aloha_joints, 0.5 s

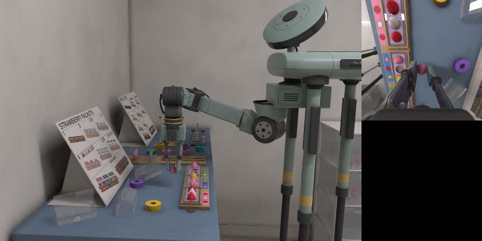R joints 31 104 -76 116 108 -96 -3, 594 204 87, 0 0 -100, 100 0 0, 23. Torso joints 591. Base. Camera 491 1388 447, 6 -98 -16, -100 -7 1
[0.546, 1.809, -1.330, 2.016, 1.890, -1.676, -0.054, 0.19, 0.591, 0.000, 0.000, 0.000]

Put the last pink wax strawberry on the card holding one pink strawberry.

[0.875, 1.780, -1.195, 2.257, 1.978, -1.720, -0.117, 0.15, 0.591, 0.000, 0.000, 0.000]
